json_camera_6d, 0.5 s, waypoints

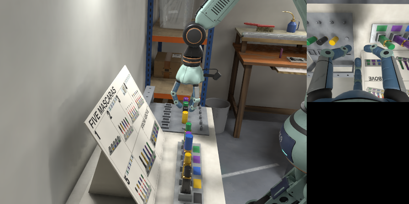R 121 10 1061, -4 91 40, -59 30 -75, 35, tips 0 -26 147, 22 13 147, -22 13 146. Base. Camera 559, 4 -91 -41
{"arm": {"position": [0.121, 0.010, 1.061], "rotation": [0.804, 0.268, -0.531, -0.594, 0.302, -0.746], "gripper": 0.035, "thumb": [0.000, -0.026, 0.147], "index": [0.022, 0.013, 0.147], "middle": [-0.022, 0.013, 0.146]}, "base": [0.000, 0.000, 0.000]}

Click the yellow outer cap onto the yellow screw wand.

{"arm": {"position": [0.127, 0.023, 1.171], "rotation": [0.803, 0.274, -0.529, -0.594, 0.309, -0.743], "gripper": 0.036, "thumb": [0.000, -0.026, 0.147], "index": [0.022, 0.013, 0.147], "middle": [-0.022, 0.012, 0.146]}, "base": [0.000, 0.000, 0.000]}
